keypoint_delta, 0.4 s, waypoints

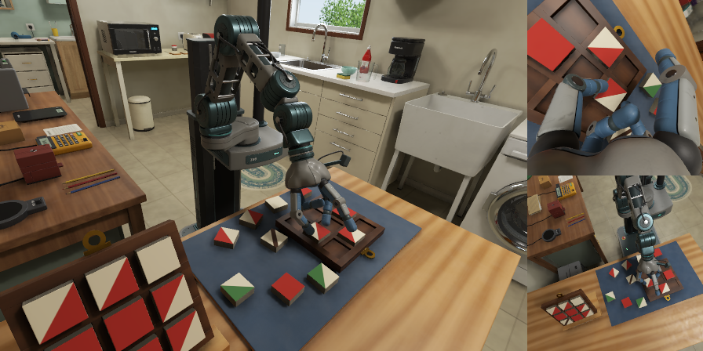R 157 434 523, 29 85 -44, -76 -8 -65, 38, tips 0 -29 157, 94 0 157, 0 28 158, 23 0 99. Base. Camera 494, 3 51 86, 100 -6 0

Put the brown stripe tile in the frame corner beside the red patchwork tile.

R430482485516498517516502503t500500500i500500500m500500500r500500500 B500500500
